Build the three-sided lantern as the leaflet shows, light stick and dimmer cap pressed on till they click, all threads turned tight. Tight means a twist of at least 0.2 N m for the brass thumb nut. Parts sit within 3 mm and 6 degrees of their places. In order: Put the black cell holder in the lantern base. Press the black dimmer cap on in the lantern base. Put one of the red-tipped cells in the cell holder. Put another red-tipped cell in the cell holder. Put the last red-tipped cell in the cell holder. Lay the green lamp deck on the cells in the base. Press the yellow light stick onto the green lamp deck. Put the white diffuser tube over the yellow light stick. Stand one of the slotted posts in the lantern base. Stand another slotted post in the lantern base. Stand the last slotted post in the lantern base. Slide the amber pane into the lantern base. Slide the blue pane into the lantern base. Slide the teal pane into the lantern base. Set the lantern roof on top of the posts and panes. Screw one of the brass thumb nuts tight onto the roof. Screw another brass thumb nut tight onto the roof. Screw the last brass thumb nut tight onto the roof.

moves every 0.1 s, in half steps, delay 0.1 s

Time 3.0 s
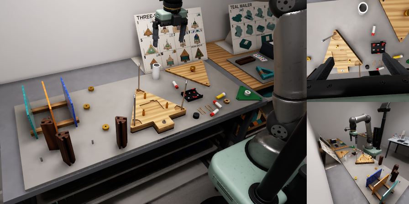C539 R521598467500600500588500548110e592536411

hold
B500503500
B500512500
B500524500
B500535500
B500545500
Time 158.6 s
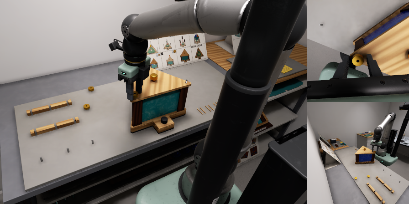C539 R492619407499600500522500598039e551530346

R500500500502382500500
R500500500502382500500
R500500500500384500500
R500500500500384500500
R500500500500384500500
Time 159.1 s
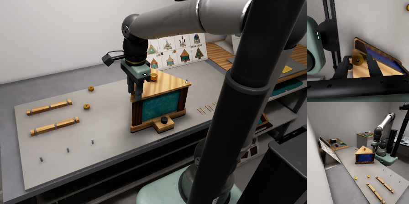C539 R492619407499600500429500570039e553530347

R500500500502386500500
R500500500502398500500
R502500500500418500479
R500500500500454500500
hold
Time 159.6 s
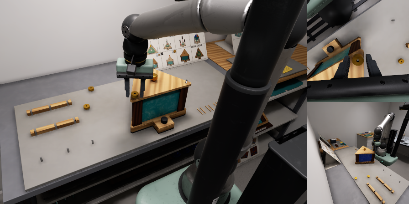C539 R492619407499600500401499486024e553530347

hold
R500500500500508500493
R500500500500548500500
R500500500500592500500
R500500500500610500504
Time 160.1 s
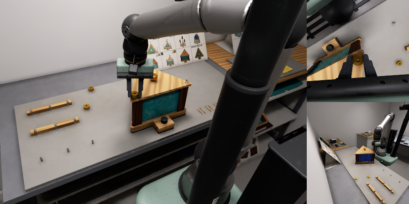C539 R492619407500600500402500520023e553530347

R500500500500612500500
R500500500500614500500
R500500500500614500500
R500500500498614500500
R500500500498614500500e492502492
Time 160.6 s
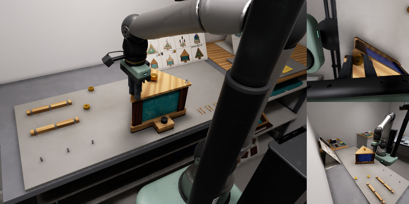C539 R492619407500600500472500596024e552530346

R500500500500614500500
R500500500500614500500
R500500500500612502500
R500500500500614502500
R500500500500614500500
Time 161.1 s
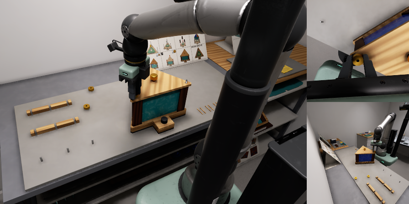C539 R492619407500600500572500569024e551530345

R500500500500614500500
R500500500500614502500
R500500500500614502500
R500500500500612502500
R500500500500614502500
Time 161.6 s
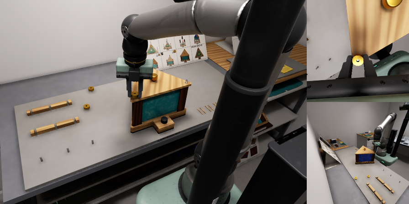C539 R492619407500600500595500468024e549531344

R500500502500614502500
R500500502500614502500
R500500500500614502500
R500500500500614502500
R500500500500614500500
